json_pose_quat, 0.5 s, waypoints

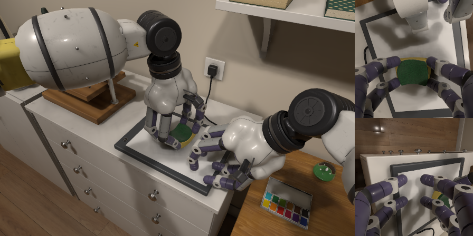R 842 -199 56, 9 57 -82, 13 81 57, 29, tips 30 -27 234, 29 27 234, -29 27 234, -29 -28 235. L 930 -78 65, 10 -13 -99, -91 40 -15, 59, tips 30 41 235, 29 -44 235, -29 -46 235, -29 45 235. Camera 439 -257 585, 70 27 -66, 37 -93 1
{"right": {"position": [0.842, -0.199, 0.056], "rotation": [0.021, 0.075, 0.951, 0.299], "gripper": 0.029, "thumb": [0.030, -0.027, 0.234], "index": [0.029, 0.027, 0.234], "middle": [-0.029, 0.027, 0.234], "ring": [-0.029, -0.028, 0.235]}, "left": {"position": [0.930, -0.078, 0.065], "rotation": [0.008, -0.543, 0.836, -0.085], "gripper": 0.059, "thumb": [0.030, 0.041, 0.235], "index": [0.029, -0.044, 0.235], "middle": [-0.029, -0.046, 0.235], "ring": [-0.029, 0.045, 0.235]}}

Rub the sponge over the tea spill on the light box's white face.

{"right": {"position": [0.842, -0.198, 0.051], "rotation": [0.023, 0.075, 0.951, 0.300], "gripper": 0.037, "thumb": [0.030, -0.035, 0.236], "index": [0.029, 0.028, 0.234], "middle": [-0.029, 0.028, 0.234], "ring": [-0.029, -0.030, 0.235]}, "left": {"position": [0.943, -0.053, 0.054], "rotation": [0.004, -0.543, 0.835, -0.087], "gripper": 0.045, "thumb": [0.030, 0.038, 0.234], "index": [0.029, -0.041, 0.234], "middle": [-0.029, -0.043, 0.234], "ring": [-0.029, 0.041, 0.234]}}
